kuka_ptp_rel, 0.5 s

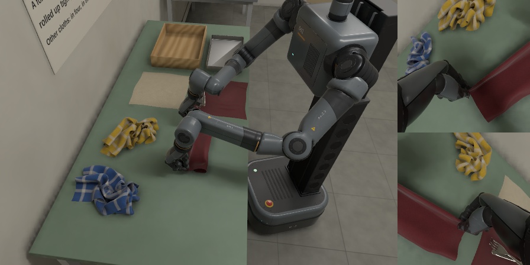R joints 34 17 -43 93 23 -99 73, 549 -43 38, -36 16 -92, 85 -35 -39, 0, tips 17 38 124, 24 51 125, 6 48 126, -14 42 56. L joints 41 30 -35 77 44 -82 11, 634 187 38, -36 14 -92, -86 34 39, 0, tips 16 -38 125, 24 -51 125, 6 -46 124, -14 -43 56. Torso joints 667. Base. Camera 729 864 963, -15 -66 -73, -98 21 1

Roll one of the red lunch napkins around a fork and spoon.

R: PTP_REL {A1 0.04, A2 -0.41, A3 0.51, A4 -1.57, A5 1.29, A6 0.53, A7 -0.71}
L: PTP_REL {A1 0.68, A2 -0.75, A3 -0.72, A4 -2.18, A5 0.06, A6 0.03, A7 -0.37}
